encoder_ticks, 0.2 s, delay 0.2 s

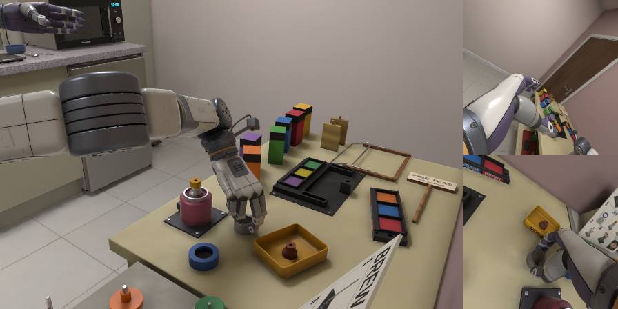R joints 105 50 -126 72 78 -93 129, 578 -510 26, 0 0 -100, -31 -95 0, 38, tips 15 18 125, 24 72 126, 6 72 125, -10 40 62, -21 39 56. L joints 57 16 -15 116 42 -75 91, 587 49 386, 28 -94 -17, -96 -27 -6, 96, tips 15 12 123, 21 -106 124, 4 -106 125, -13 -107 122, -28 -104 102. Torso joints 591. Camera 30 -847 471, 75 51 -42, 57 -82 2
3244,2612,618,2866,2934,988,3511,38,15,18,125,24,72,126,6,72,125,-10,40,62,-21,39,56,2692,2234,1875,3367,2529,1195,3089,96,15,12,123,21,-106,124,4,-106,125,-13,-107,122,-28,-104,102,591

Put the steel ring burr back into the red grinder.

3299,2684,660,2971,2842,997,3361,24,16,31,122,23,65,124,6,67,124,-10,40,59,-21,39,53,2692,2234,1875,3368,2529,1195,3089,96,15,12,123,21,-106,124,4,-106,125,-13,-107,122,-28,-104,102,592
